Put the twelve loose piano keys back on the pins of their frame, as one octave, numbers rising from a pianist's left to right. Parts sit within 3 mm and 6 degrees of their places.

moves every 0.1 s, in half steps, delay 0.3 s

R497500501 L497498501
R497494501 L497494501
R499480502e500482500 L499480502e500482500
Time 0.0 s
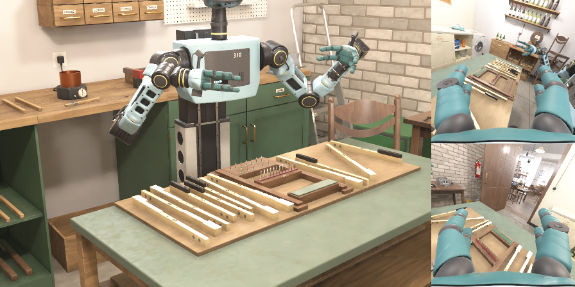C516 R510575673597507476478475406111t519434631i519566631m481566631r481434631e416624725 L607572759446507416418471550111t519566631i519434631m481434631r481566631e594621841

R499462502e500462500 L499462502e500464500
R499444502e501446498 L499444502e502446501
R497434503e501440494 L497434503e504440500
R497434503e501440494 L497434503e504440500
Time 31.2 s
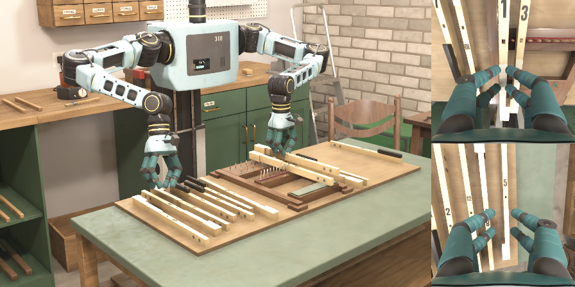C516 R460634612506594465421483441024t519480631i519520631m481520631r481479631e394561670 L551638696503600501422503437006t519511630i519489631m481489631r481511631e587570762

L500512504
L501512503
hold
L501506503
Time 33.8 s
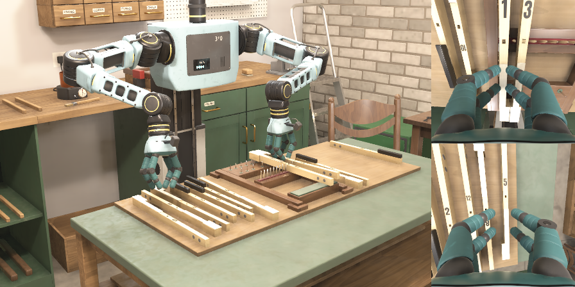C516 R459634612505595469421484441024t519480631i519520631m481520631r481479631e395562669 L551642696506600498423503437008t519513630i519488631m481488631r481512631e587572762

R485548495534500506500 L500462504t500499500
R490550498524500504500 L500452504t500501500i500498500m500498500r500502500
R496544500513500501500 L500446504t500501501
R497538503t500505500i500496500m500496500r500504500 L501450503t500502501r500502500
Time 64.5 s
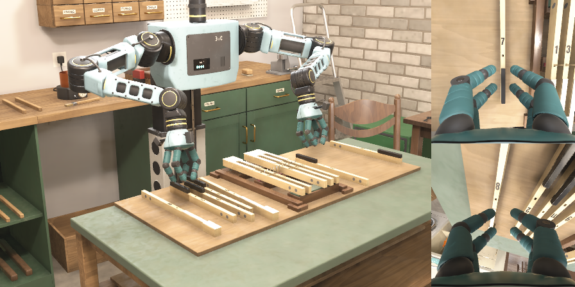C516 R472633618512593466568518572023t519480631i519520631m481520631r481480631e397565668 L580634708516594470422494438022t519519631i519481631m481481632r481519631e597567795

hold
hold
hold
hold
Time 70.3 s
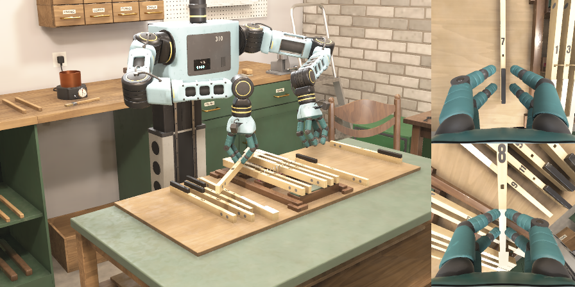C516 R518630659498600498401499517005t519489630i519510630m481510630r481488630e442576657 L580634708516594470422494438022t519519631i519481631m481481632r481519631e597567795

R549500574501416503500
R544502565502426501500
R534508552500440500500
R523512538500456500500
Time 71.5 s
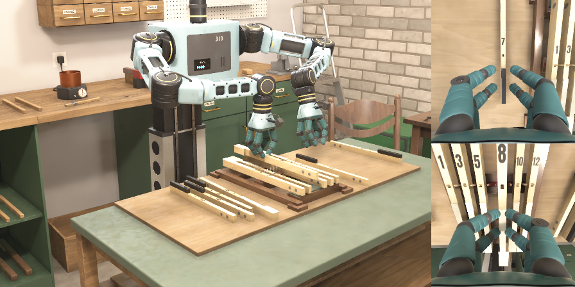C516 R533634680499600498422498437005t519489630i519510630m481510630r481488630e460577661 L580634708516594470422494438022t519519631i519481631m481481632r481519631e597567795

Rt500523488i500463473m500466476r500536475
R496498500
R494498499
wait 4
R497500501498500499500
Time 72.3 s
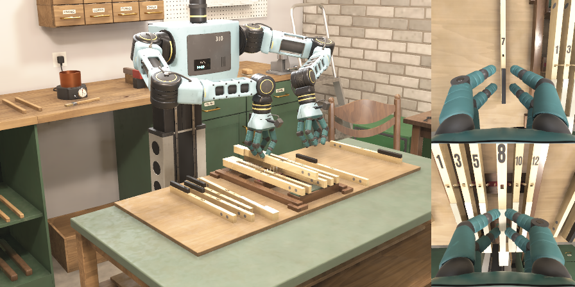C516 R532634680499600498422498437005t519488630i519510630m481510630r481488630e459577661 L580634708516594470422494438022t519519631i519481631m481481632r481519631e597567795

R497504501495500498500
R497506501493500495500
R495508502492500494500
R495508502
R497510503
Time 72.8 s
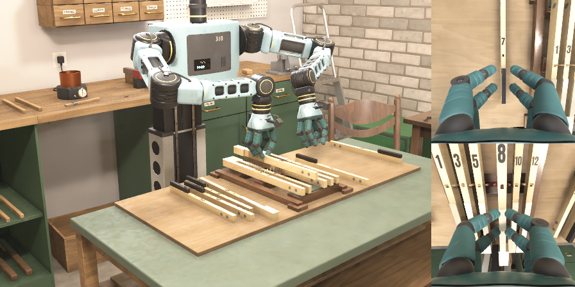C516 R532635680500600496422497437005t519488630i519510630m481510630r481488630e459577661 L580634708516594470422494438022t519519631i519481631m481481632r481519631e597567795

R497512501
R499512502498498499500
R497510501
R497510501
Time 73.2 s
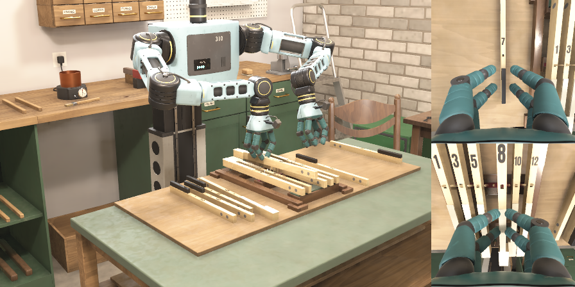C516 R532636680501600494422497437005t519488630i519510630m481510630r481488630e458578661 L580634708516594470422494438022t519519631i519481631m481481632r481519631e597567795

R497510501
R498510499
R498510499
R497510501
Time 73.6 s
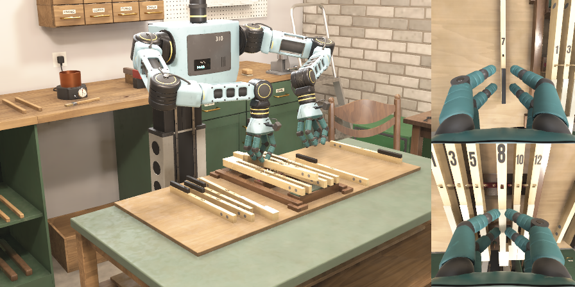C516 R532639680501600493423497437005t519488630i519510630m481510630r481488630e458579661 L580634708516594470422494438022t519519631i519481631m481481632r481519631e597567795

R497508501
hold
hold
hold
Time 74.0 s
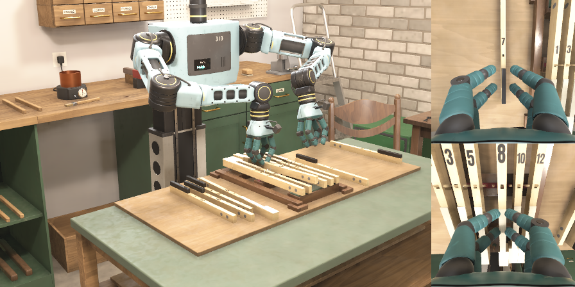C516 R532640680501600493423497437005t519488630i519510630m481510630r481488630e458579661 L580634708516594470422494438022t519519631i519481631m481481632r481519631e597567795

Rt500518491i500470481m500473483r500529482
Rt500506498i500489495m500490496r500511496
Rt500499500i500501500m500501500r500499500
Rt500498500i500502500m500502500r500498500
R497500501
hold
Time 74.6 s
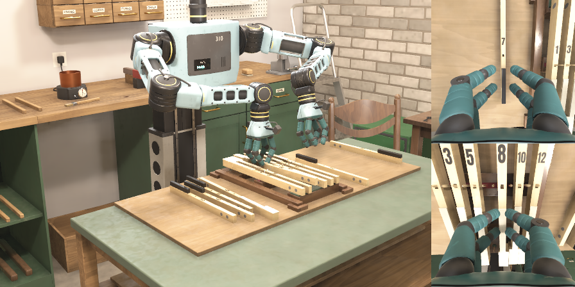C516 R532641680501600493422497437008t519487630i519511631m481511631r481487631e458579661 L580634708516594470422494438022t519519631i519481631m481481632r481519631e597567795

hold
hold
R497496501i500502500m500502500
R497490501i500503500r500499500
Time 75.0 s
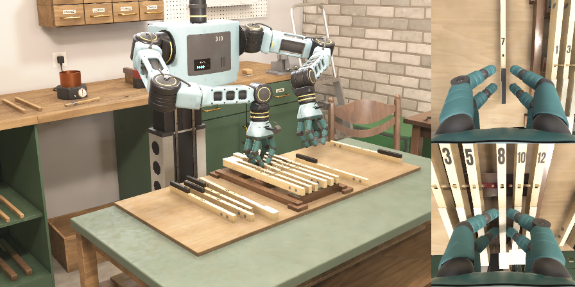C516 R532641680502600493423497437010t519486630i519513631m481513630r481485631e458579661 L580634708516594470422494438022t519519631i519481631m481481632r481519631e597567795

R497478501t500499500
R497466501t500499500m500502500
R495454498t500496501i500504500m500505500r500496500
R484452491499500497500t500496501
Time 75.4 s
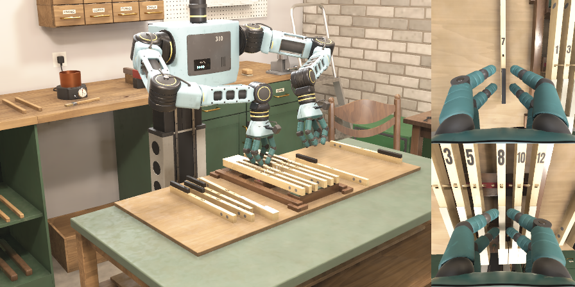C516 R532640680502600493423497437012t519486630i519515631m481514630r481485631e458579661 L580634708516594470422494438022t519519631i519481631m481481632r481519631e597567795

R468454484497500497500m500504501
R445466471493500495500
R422478459492500494500
R397492446489500491500
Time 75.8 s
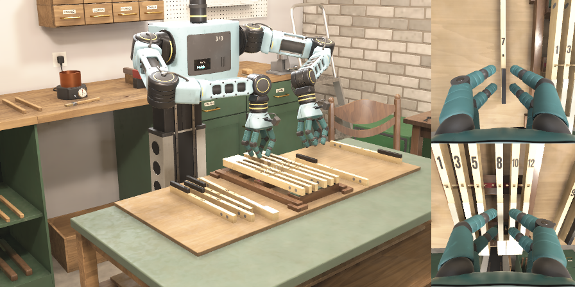C516 R530632679503600492423497437020t519482631i519518631m481518631r481482631e455576659 L580634708516594470422494438022t519519631i519481631m481481632r481519631e597567795

R379500436487500490500i500501500
R369510430485500489500
R367516429483500488500
R376520435485500489500
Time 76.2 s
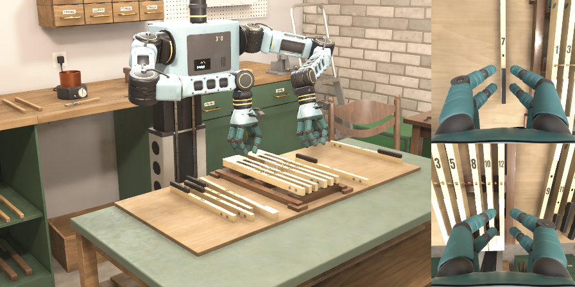C516 R515629670508599486422498437021t519481631i519519631m481520631r481481631e437573656 L580634708516594470422494438022t519519631i519481631m481481632r481519631e597567795

R390518441487498490500
R413516455490498493500
R436512467492500494500
R462508481
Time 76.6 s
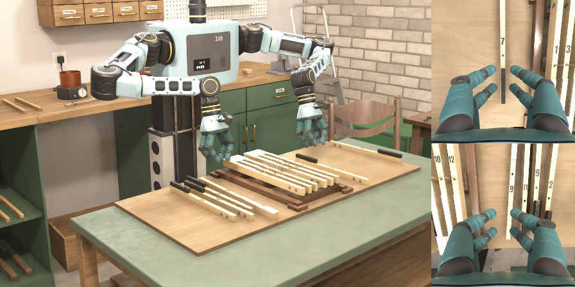C516 R494632658516596478422498437021t519481631i519519631m481520631r481481631e411568660 L580634708516594470422494438022t519519631i519481631m481481632r481519631e597567795

R480504491
hold
hold
hold
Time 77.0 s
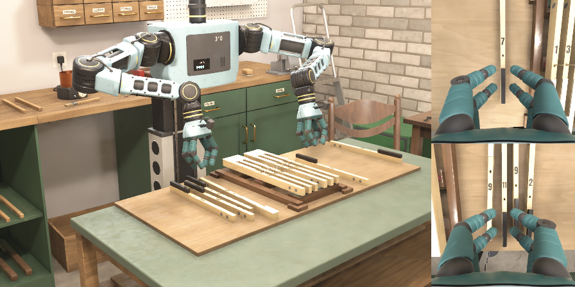C516 R486634654518595474422498437021t519481631i519519631m481520631r481481631e401565665 L580634708516594470422494438022t519519631i519481631m481481632r481519631e597567795

hold
hold
R501498503
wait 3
R499500502503500503500t500504500i500496500m500495499r500504500
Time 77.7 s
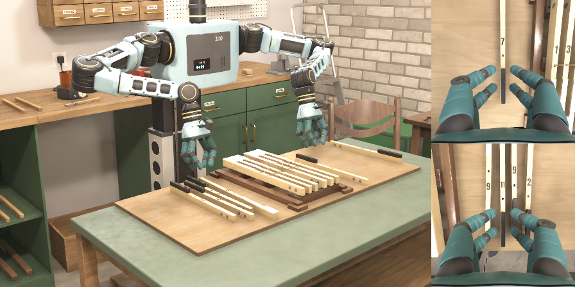C516 R486634654518595474422498437021t519481631i519519631m481520631r481481631e401565665 L580634708516594470422494438022t519519631i519481631m481481632r481519631e597567795

R498500504508500506500
R496502505517500512500t500502499i500497499r500503499
R495506507525500518500t500510496i500485494m500484494r500515494
R494512508530500522500t500503499i500495499m500495499r500504499
R494520508532500523500t500509497i500487495m500488495r500512495
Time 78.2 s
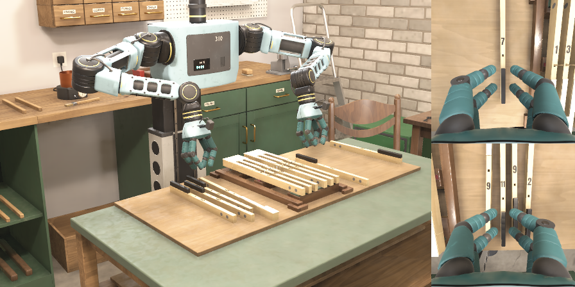C516 R486634654516596477422498437015t519485631i519516631m481516631r481484631e402565664 L580634708516594470422494438022t519519631i519481631m481481632r481519631e597567795

R495528507527500518500t500495502i500506503m500507503r500494503e533508484
R496536505519502512500t500495502
R498540504510500507500
R498542504r500496502
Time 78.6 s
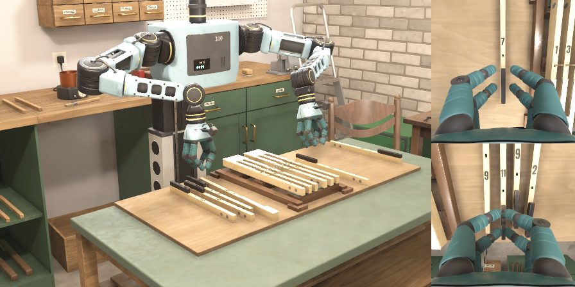C516 R484637655504600493423499437000t519491628i519507627m481507628r481493627e408567662 L580634708516594470422494438022t519519631i519481631m481481632r481519631e597567795

R498538504
R497532503
R499522502
R499514502
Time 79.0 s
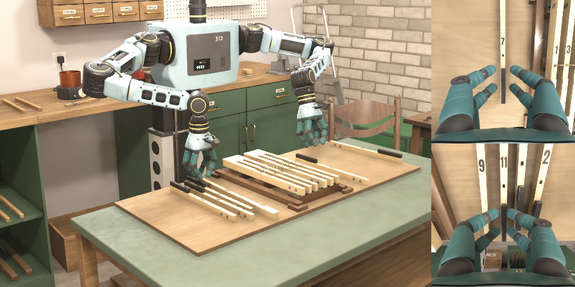C516 R484644656500600500423500437012t519485631i519514631m481514631r481486631e410569661 L580634708516594470422494438022t519519631i519481631m481481632r481519631e597567795

hold
hold
hold
Rt500504500i500496500m500495500r500505500
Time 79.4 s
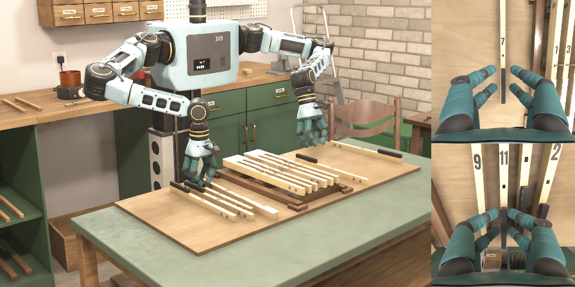C516 R484648656500600500423500437013t519485631i519515631m481515631r481485631e411570661 L580634708516594470422494438022t519519631i519481631m481481632r481519631e597567795

hold
Rt500504500i500495500m500495500r500505500
Rt499500500i500499500m500498499r500502499
R499500502t500509496i500485493m500484492r500516492
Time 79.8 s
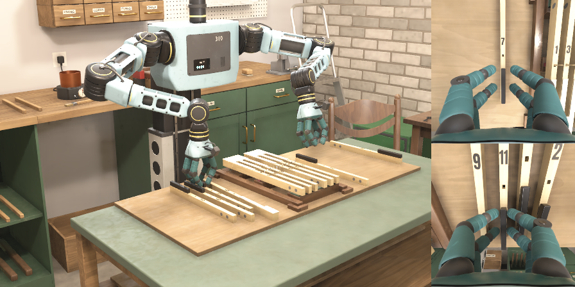C516 R484648656500600500423500437009t519488631i519513631m481513631r481488631e411570661 L580634708516594470422494438022t519519631i519481631m481481632r481519631e597567795

Rt500519490i500471483m500470482r500530482
Rt500525485i500463474m500463473r500538473
hold
Rm500464474r500536474
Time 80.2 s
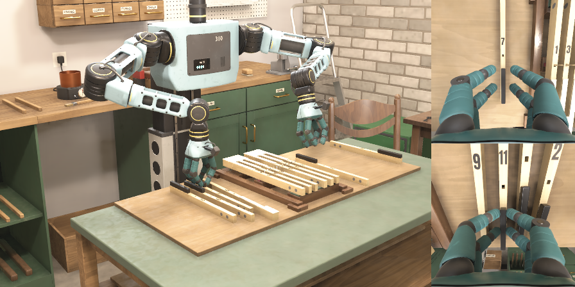C516 R484648656500600500423500437005t519489630i519511631m481511631r481489631e411570661 L580634708516594470422494438022t519519631i519481631m481481632r481519631e597567795

hold
Rt500522487
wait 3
R499494502
R499484502
R499472502
R499456502
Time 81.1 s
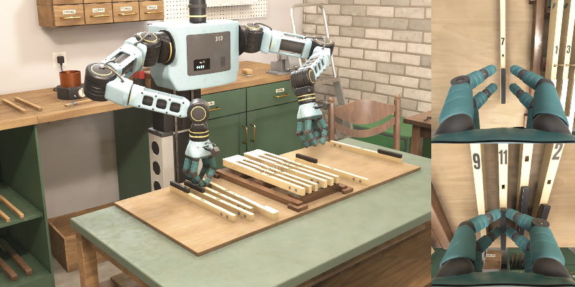C516 R484648656500600500423500437004t518490630i519511630m481510630r481490631e411570661 L580634708516594470422494438022t519519631i519481631m481481632r481519631e597567795

R501442503
R507434505
R516430509
R538436519499500502500
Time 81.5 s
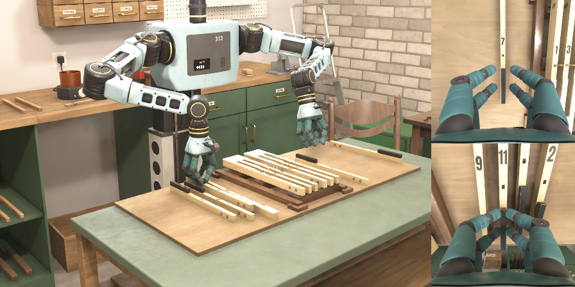C516 R484643656500600500423500437004t518490630i519511630m481510630r481490631e410568661 L580634708516594470422494438022t519519631i519481631m481481632r481519631e597567795

R560442528
R589458541497500503500
R611472551
R626486555495500502500e636518479
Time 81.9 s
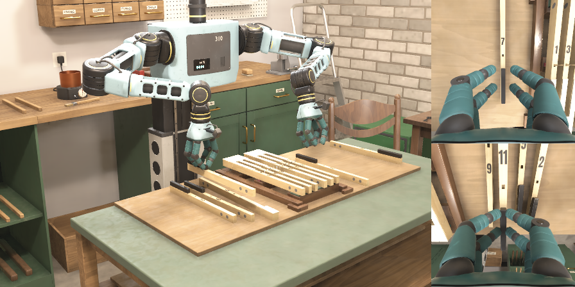C516 R488632657500600500423500437004t518490630i519511630m481510630r481490630e414567659 L580634708516594470422494438022t519519631i519481631m481481632r481519631e597567795

R629494559e642514490
R616500555496500500500
R597504547
R570512535
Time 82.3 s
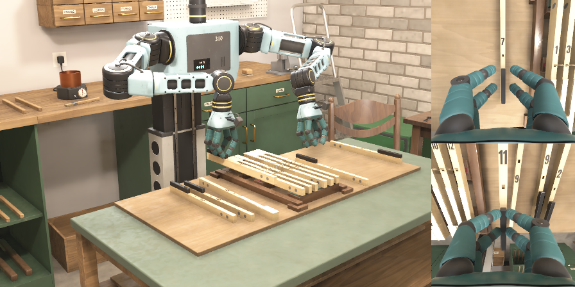C516 R506628665498600498423497437004t518490630i519511630m481510630r481490630e435570655 L580634708516594471422494438022t519519631i519481631m481481632r481519631e597567795

R547516523498500499500
R523518512
R508514506
hold
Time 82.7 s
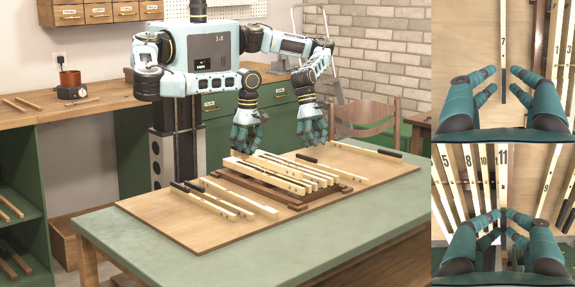C516 R523629673497600497423496437004t518490630i519511630m481510630r481490630e451572657 L580634708516594470422494438022t519519631i519481631m481481632r481519631e597567795

hold
hold
hold
hold
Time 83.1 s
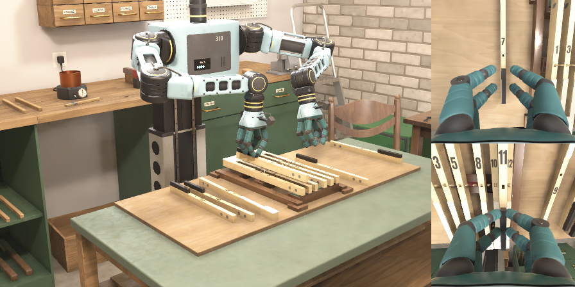C516 R525631674497600497423495437004t518490630i519511630m481510630r481490630e452572657 L580634708516594470422494438022t519519631i519481631m481481632r481519631e597567795

hold
R496500498
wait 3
Rt501522488i499464474
hold
